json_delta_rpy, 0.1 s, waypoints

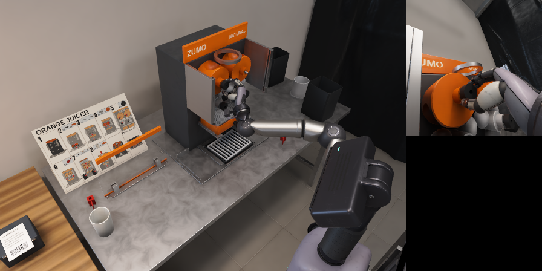R 641 -362 1126, 99 -17 0, -13 -75 65, 27, tips 12 16 104, 21 55 105, 6 55 105, -9 36 47. Base. Camera 80 476 1775, 47 -57 -68, -78 -63 0

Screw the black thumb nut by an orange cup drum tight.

{"arm": {"position": {"x": -0.1, "y": 1.8, "z": -2.5}, "rotation": {"roll": 58.5, "pitch": -8.2, "yaw": -4.5}, "grip": 0.14, "thumb": {"thumb_x": 4.7, "thumb_y": 29.2, "thumb_z": -9.8}, "index": {"index_x": -2.9, "index_y": -14.6, "index_z": -4.8}, "middle": {"middle_x": -0.6, "middle_y": -13.1, "middle_z": -5.0}, "ring": {"ring_x": 0.0, "ring_y": 0.0, "ring_z": -0.1}}, "base": {"forward": -0.2, "left": -0.2, "turn_left": 0.0}}
